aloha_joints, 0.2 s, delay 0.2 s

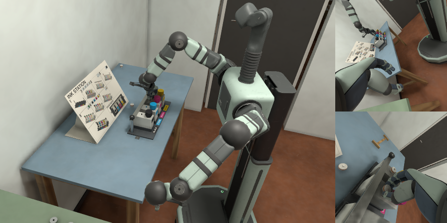R joints 125 3 5 98 50 -37 94, 443 -345 931, 0 0 -100, -50 -87 0, 13, tips 13 26 104, 20 52 105, 6 51 105, -8 36 46. L joints 137 44 -15 72 -35 -73 -98, 453 430 1011, 0 0 -100, 0 100 0, 39, tips 13 -14 105, 20 -65 105, 5 -65 105, -8 -34 56. Torso joints 760. Base. Camera 523 1042 1864, -11 -80 -59, -99 8 7
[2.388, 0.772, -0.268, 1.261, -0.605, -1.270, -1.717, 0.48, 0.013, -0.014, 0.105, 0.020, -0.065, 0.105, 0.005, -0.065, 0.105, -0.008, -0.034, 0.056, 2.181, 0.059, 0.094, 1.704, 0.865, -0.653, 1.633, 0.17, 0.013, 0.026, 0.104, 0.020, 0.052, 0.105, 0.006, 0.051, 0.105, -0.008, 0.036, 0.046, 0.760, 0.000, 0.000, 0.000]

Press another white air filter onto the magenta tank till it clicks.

[2.393, 0.774, -0.273, 1.263, -0.607, -1.271, -1.718, 0.47, 0.013, -0.014, 0.105, 0.020, -0.065, 0.105, 0.005, -0.065, 0.105, -0.008, -0.034, 0.056, 2.202, 0.058, 0.097, 1.720, 0.867, -0.660, 1.629, 0.00, 0.015, 0.047, 0.096, 0.018, 0.042, 0.101, 0.005, 0.042, 0.101, -0.008, 0.036, 0.046, 0.759, 0.000, 0.000, 0.000]
